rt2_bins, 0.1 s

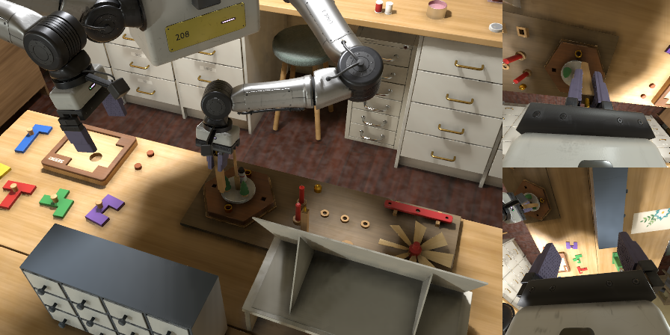R 389 -343 525, 18 12 -98, 66 -75 3, 94. L 278 -91 204, 15 -18 -97, -77 -64 0, 16. Base. Camera 1169 -419 1149, -63 30 -72, 47 88 -5

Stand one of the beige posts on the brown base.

0 128 128 128 128 128 128 0 114 128 127 128 128 128 228 128 128 128
